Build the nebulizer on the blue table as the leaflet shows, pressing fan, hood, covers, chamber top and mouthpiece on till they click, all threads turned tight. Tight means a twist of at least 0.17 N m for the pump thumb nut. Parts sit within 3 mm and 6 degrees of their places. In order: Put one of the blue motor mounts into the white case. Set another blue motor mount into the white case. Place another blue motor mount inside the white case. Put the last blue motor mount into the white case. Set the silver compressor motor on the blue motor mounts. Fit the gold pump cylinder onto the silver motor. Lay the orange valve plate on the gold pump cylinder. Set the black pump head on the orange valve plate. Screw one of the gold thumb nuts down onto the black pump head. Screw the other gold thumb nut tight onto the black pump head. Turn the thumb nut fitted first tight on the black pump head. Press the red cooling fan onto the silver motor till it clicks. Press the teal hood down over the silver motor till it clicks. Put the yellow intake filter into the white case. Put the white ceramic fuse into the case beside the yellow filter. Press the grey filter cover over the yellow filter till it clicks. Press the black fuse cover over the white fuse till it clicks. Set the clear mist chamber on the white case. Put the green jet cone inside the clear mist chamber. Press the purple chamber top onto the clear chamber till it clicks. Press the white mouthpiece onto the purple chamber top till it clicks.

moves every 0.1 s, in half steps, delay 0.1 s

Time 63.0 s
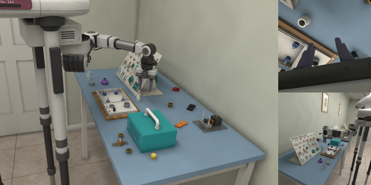C524 R524637563499600500592501462063e444578602

R605500458499532498500
R606500457501532497500
R606500457501532497500
R605500458502532499500
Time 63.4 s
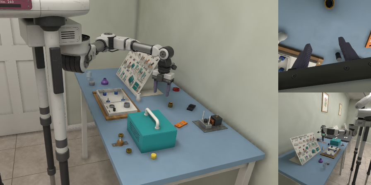C524 R547637554499600500581500441064e468578597

R606500460500532500500
R606500460499532498500
R606500460499532498500
R606500460501532497500
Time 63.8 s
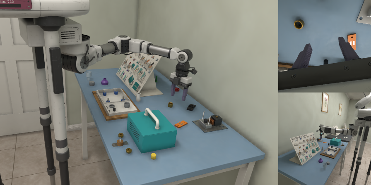C524 R569637545499600500565500424064e489579585

R606498457501532497500
R607498459501532497500
R602500461502532499500
R587500467502526499500
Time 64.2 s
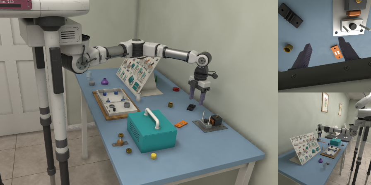C524 R591637536499600500545500411064e507579567

R566500475501518497500
R537500489501510497500
hold
hold
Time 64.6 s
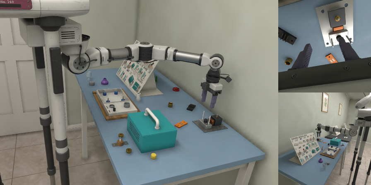C524 R600637532500600500537501407064e514579557

hold
hold
hold
R501500502
R502500503
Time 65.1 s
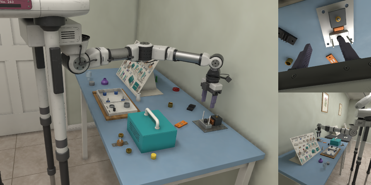C524 R600637533500600501537501407064e514579558

hold
R500500500
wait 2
B501498500
B504490500
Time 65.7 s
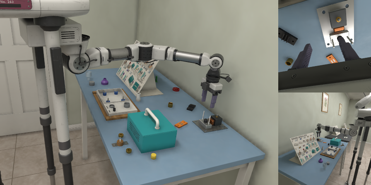C524 R600637533500600501537500407064e514579558

B507480500
B509473500
B509473500
B507480500
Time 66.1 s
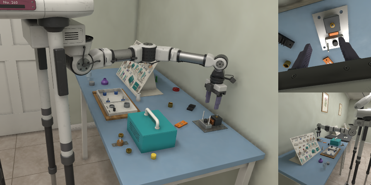C524 R607637527500600501537501407064e522579551

B504490500
hold
hold
hold
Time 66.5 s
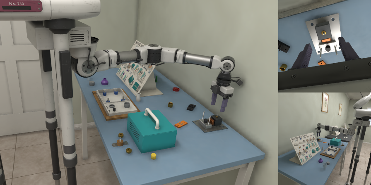C524 R611637525500600501537501407064e524579550

hold
hold
R502520499
R502540499
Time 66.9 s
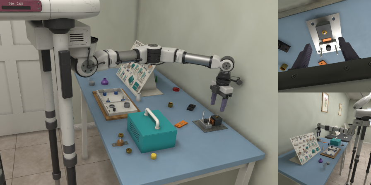C524 R611638525500600501537500407064e524580550

R501556497498500501500
R502558499
R500560500
R500558500
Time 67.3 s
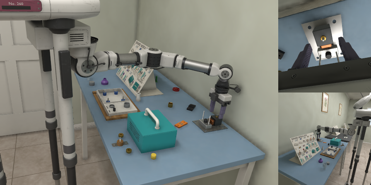C524 R611651525500600500537500407064e524586549

R500548500
R500534500
R500518500
hold
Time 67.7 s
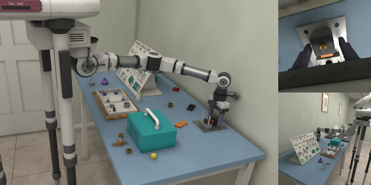C524 R611658525500600500537500407064e525590548

hold
R500500500500500500460
R500500500500500500460
R500500500500500500460
R500500500500500500460
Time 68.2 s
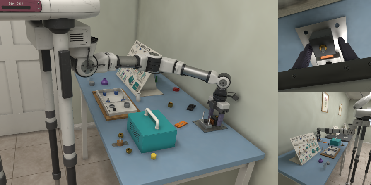C524 R611658525500600500537500407047e525590548

R500500500500500500460
R500500500500500500490
R500500500500500500490
R500500500500500500490
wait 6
R499500498
hold
hold
R499492498
R494482501500498500500
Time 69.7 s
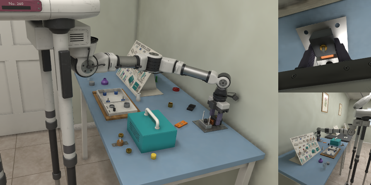C524 R611658524500600500537500407044e524590548

R473462513500490500500
R447446527500482500500
R423440538500474500500
R411446542498470501500
